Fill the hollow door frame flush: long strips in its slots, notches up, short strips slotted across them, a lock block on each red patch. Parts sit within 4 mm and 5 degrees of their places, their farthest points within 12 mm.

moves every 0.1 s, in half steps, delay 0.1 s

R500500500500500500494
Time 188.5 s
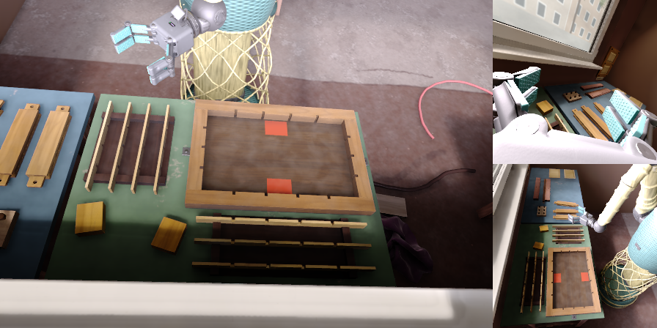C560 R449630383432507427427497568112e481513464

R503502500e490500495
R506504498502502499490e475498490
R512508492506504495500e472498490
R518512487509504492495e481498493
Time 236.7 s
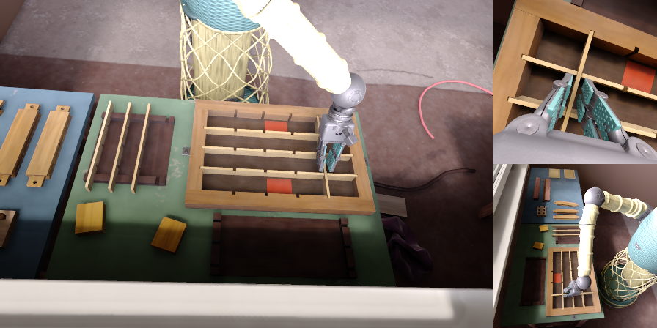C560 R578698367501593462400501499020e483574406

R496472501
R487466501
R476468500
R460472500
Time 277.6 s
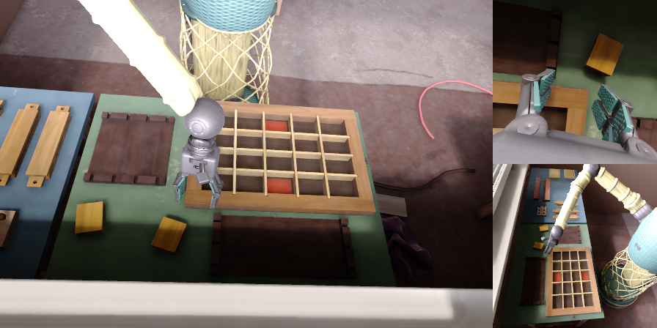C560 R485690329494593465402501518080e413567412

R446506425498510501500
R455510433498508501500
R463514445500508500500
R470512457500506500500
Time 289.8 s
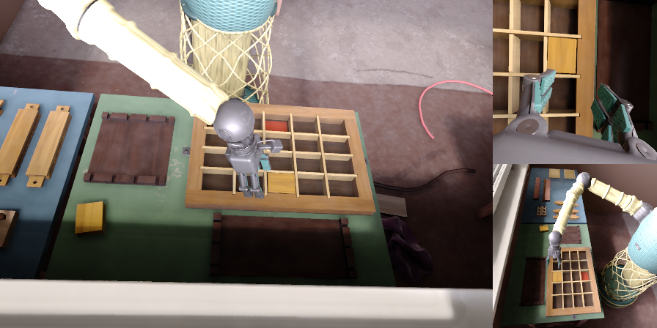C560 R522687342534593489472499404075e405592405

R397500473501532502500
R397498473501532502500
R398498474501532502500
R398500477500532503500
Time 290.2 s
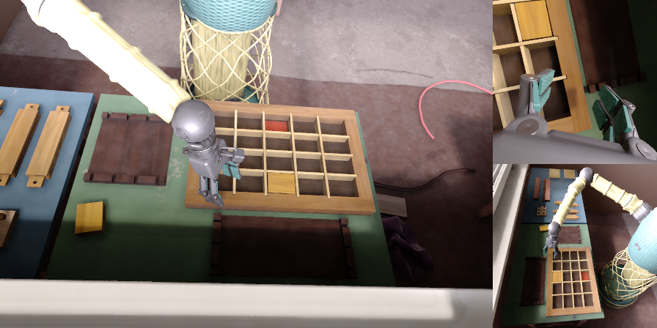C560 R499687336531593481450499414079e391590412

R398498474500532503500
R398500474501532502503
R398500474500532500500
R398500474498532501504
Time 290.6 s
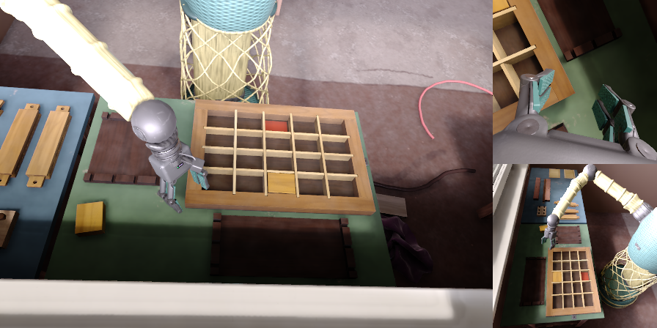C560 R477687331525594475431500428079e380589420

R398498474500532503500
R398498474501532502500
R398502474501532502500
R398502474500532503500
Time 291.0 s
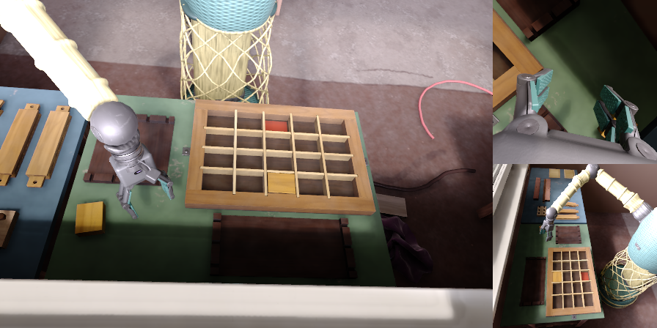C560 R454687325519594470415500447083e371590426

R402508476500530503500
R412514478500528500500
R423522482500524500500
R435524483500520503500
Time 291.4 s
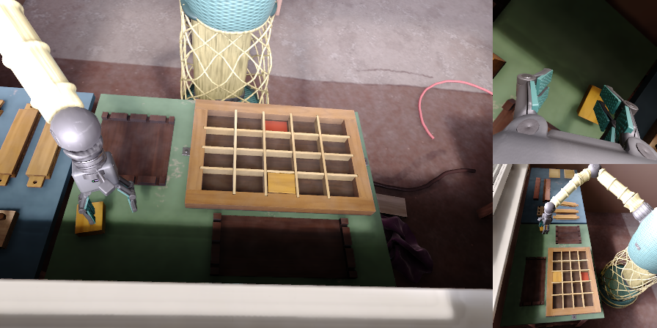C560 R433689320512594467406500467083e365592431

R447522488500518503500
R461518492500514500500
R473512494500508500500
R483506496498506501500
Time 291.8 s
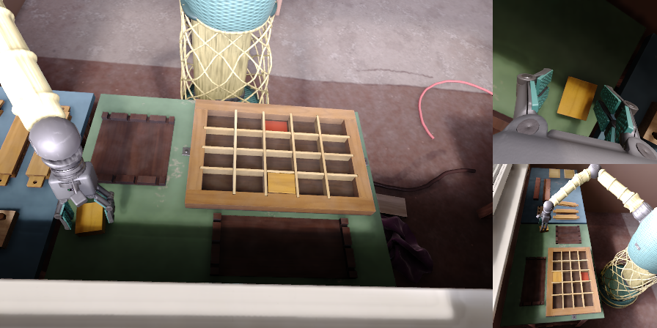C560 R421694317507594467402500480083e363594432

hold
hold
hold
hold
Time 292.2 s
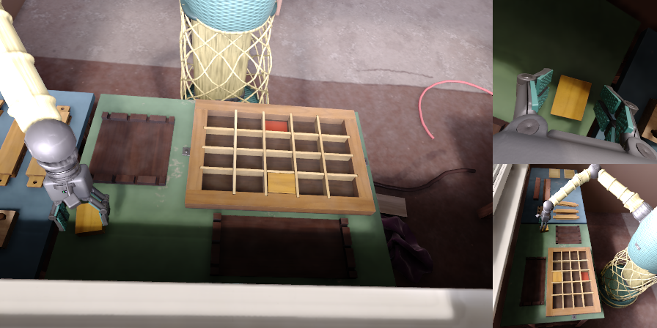C560 R419695316506594466402500482083e362595433

hold
hold
hold
R500512500503500500500
R500524500503500500489
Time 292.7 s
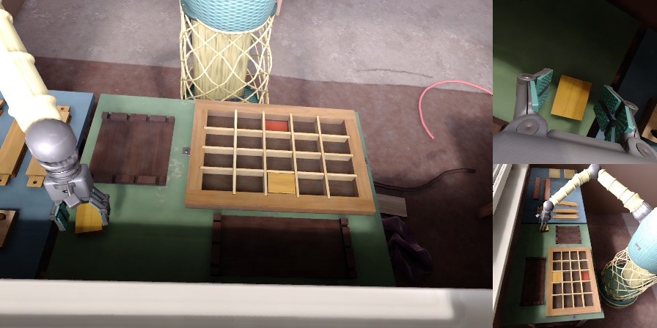C560 R419695316506594466402500482083e362594432

R500520500
R500506500
hold
R501498502500500500484
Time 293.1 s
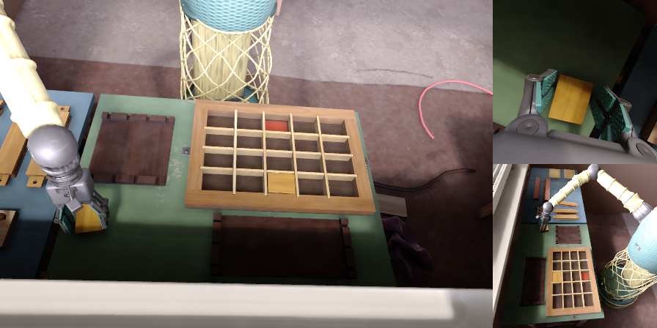C560 R419699316506594467402500482072e363596431

hold
hold
hold
R500500500500500500492
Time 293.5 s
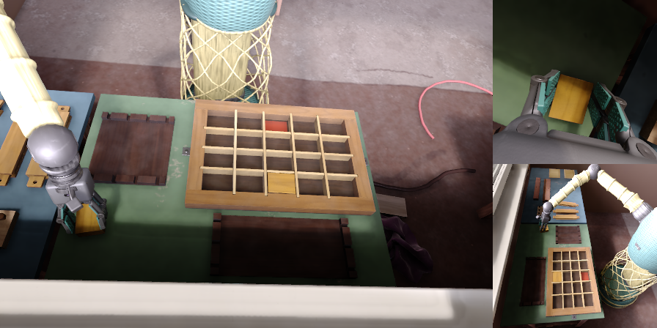C560 R419699316506594467402500482063e363596431

hold
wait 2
R503496500
R503490500
R504476502
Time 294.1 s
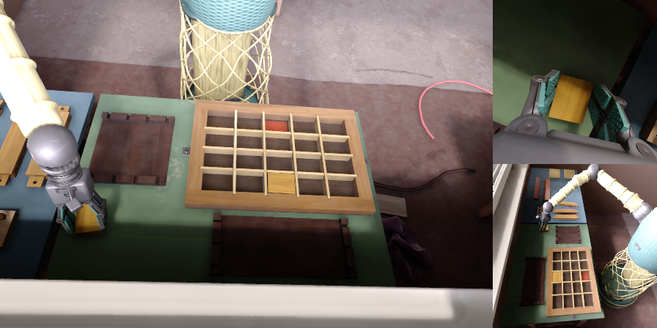C560 R419698316506594467402500482063e363596431

R505464503500498500500
R514454509500496500500
R523452514500494500500
R535458522500490500500
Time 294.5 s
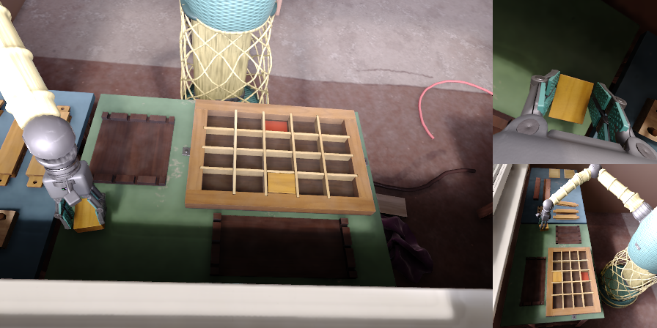C560 R420691317507594467402500480063e362593433

R547466530501486502500
R558480540501482502500
R572486546500478500500
R583494555500474500500
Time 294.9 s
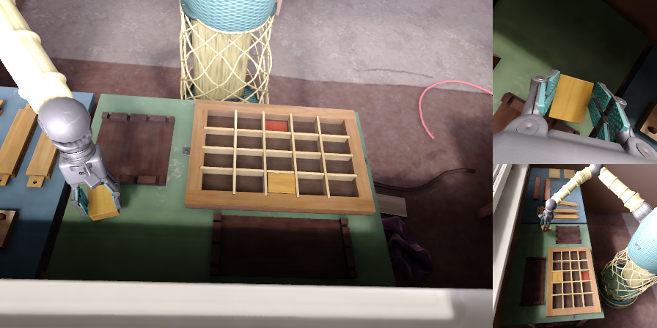C560 R431685324509594468405499469063e362590435

R592498560502472499500e505498496
R595500563502472499500
R596500565502470499500
R599498565502470499500
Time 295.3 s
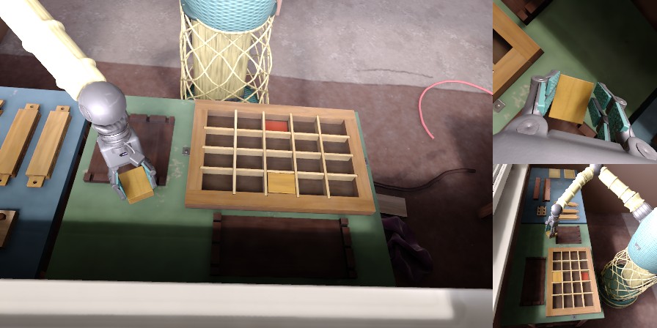C560 R448685335515594470412499453063e363588434

R598498564500470500500
R598498564500470500500
R596498565502470499500
R597500566502470499500
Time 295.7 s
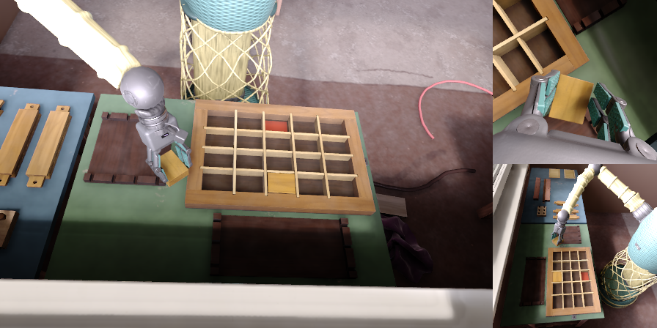C560 R472684351521594474426498432063e368585431

R596500565502472499500
R598500564502470499500
R598498564502470499500
R596500565500470500500
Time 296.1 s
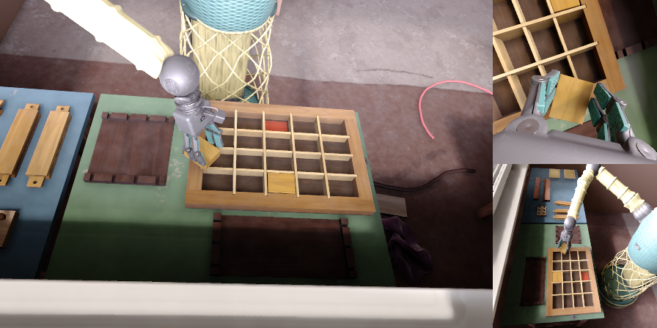C560 R492685365526594480443499418063e377582424

R597498566500470500500e556494464
R596500565502470499500e559496465
R595500563502470499500e564494463
R598498564500470497500
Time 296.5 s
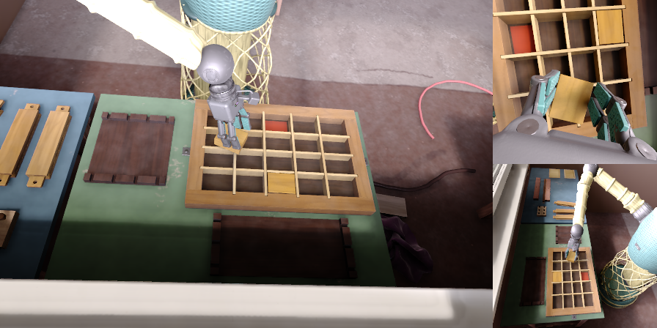C560 R513685379530595487462499407063e390579417

R598500564500472500500
R591502562500472500500
R584504557502474499500
R573508551500478497500
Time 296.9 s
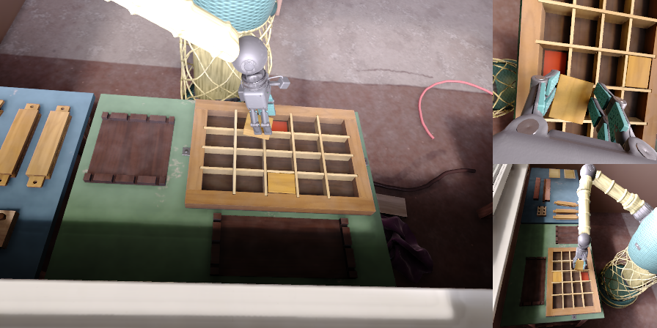C560 R533685393532595493483498401063e407577409

R562512541499480498500
R550514533500484500500
R539512527502488499500
R526508517502492499500
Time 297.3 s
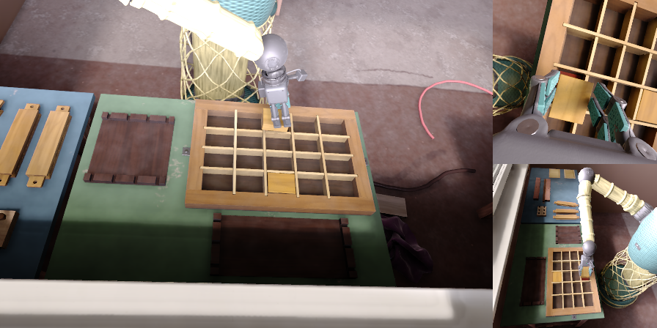C560 R546688401532595497496499400063e420578404

R514504509500496500500
R507502505
hold
hold
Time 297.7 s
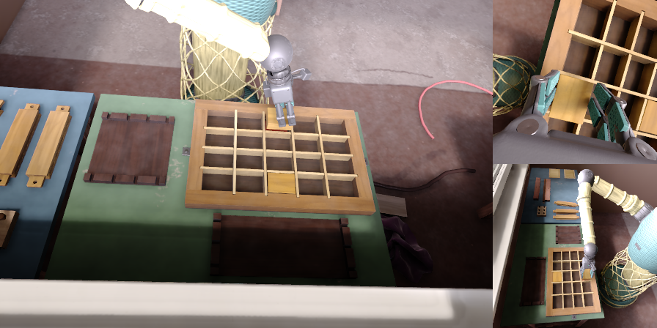C560 R549689403533594499499499400063e424579403

hold
hold
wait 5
R500502500
R498504501
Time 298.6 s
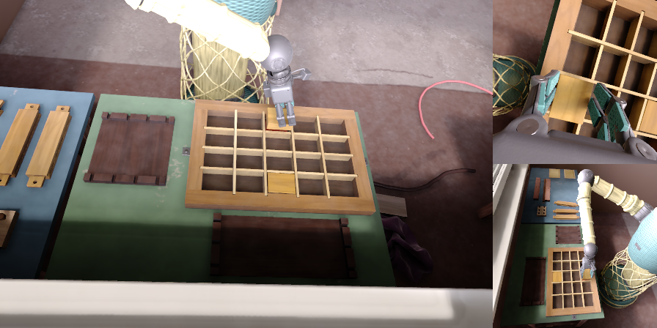C560 R549689403533594499499499400063e424579403

R498508501
R500508503
R501510502
R500510500
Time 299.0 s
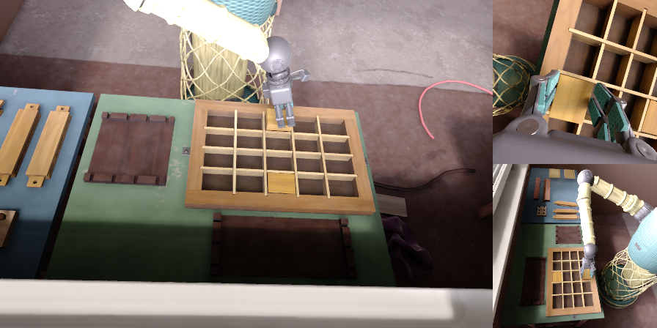C560 R548690403533594498499499400063e424580403

R500510500
R500510500
R500510500
R500510500
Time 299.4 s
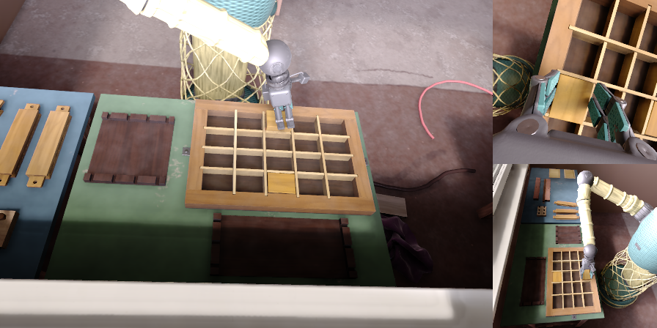C560 R548693403533594499499499400063e425581402

R500510500
R498510501
R500510503
R501508502
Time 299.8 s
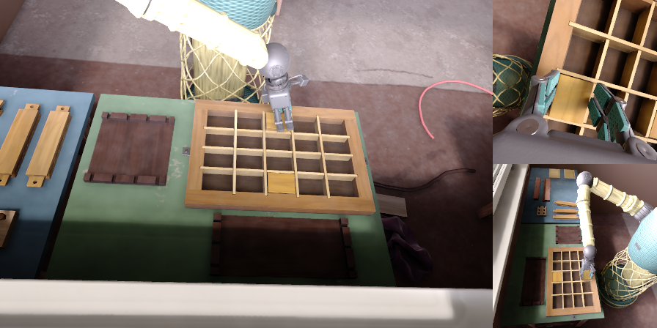C560 R548695403533594499499499400063e426582402

hold
R500502500
R500500500
hold
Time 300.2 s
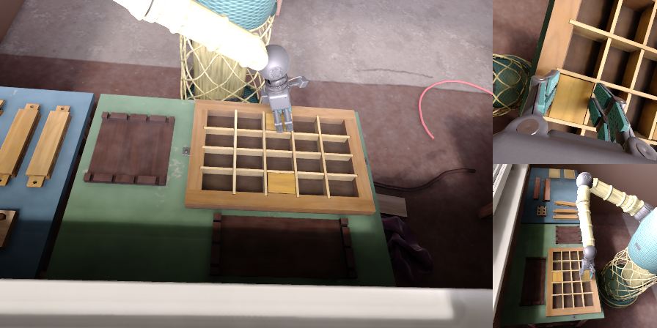C560 R548697403533595499499499400063e426582401

R500500500500500500510
R501500502500500500509
R501498502
hold
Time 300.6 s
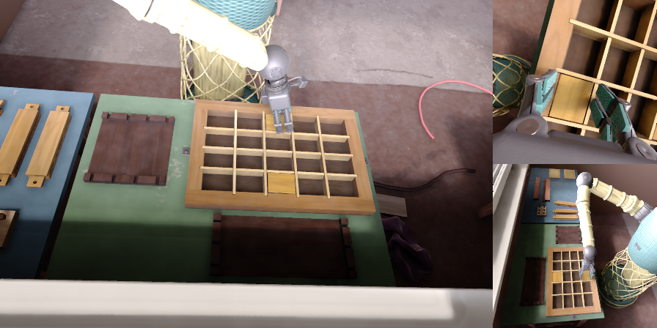C560 R548697403533594499499499400073e426583401

R500498500
hold
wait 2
R500494500500500500504
R498488501500500500512
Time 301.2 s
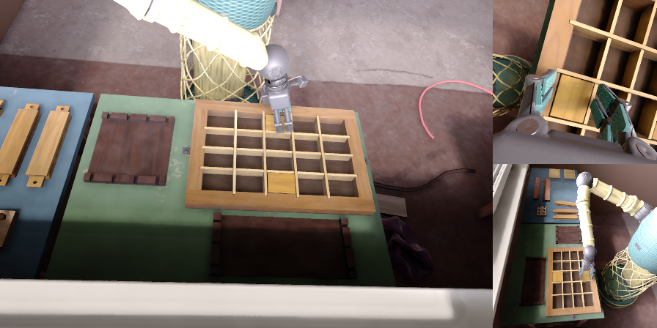C560 R548696403533594499499499400072e426582401

R497476505
R495464510500500500507
R491450514
R484442519
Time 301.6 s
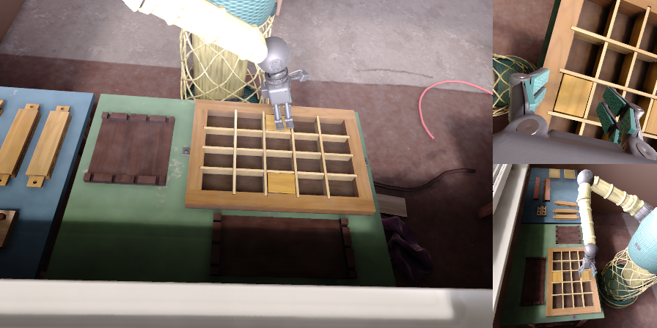C560 R547690404533594498499499400091e424580403

R484436522
R483436523
R486446520
R489460515
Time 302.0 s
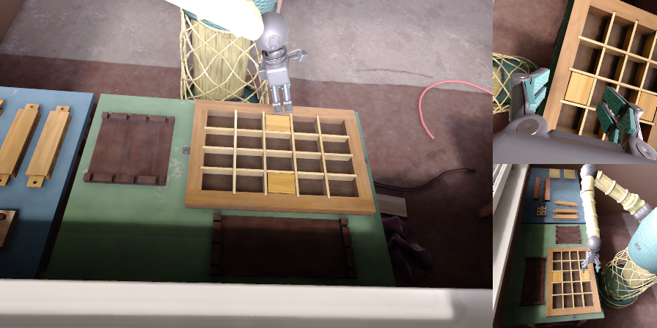C560 R544677409533594498499498400092e417572408

R492472509
R497484505
R500492503
hold
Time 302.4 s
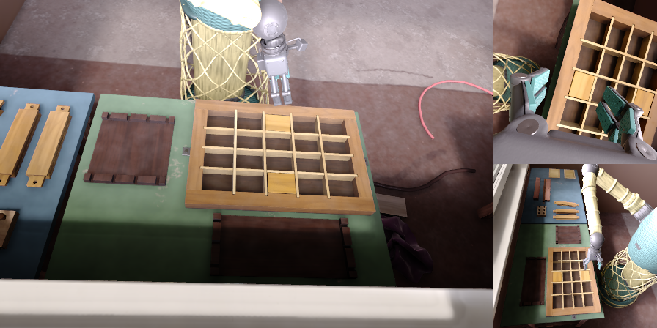C560 R542672411533594498499499400092e414569410

R500500500
hold
hold
hold
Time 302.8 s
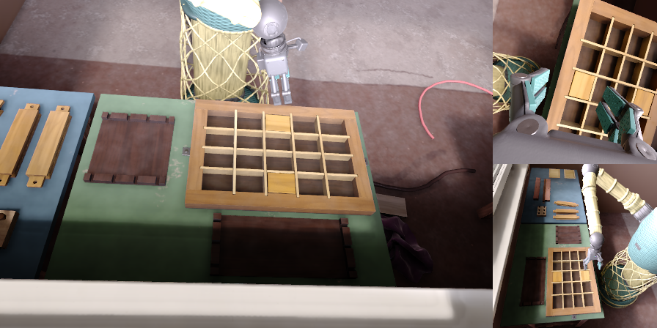C560 R542671411533594499499499400092e414569411

hold
hold
hold
hold
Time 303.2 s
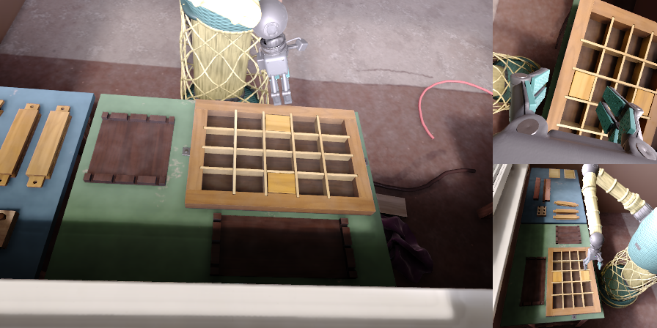C560 R542671411533594499499499400092e414569411

done
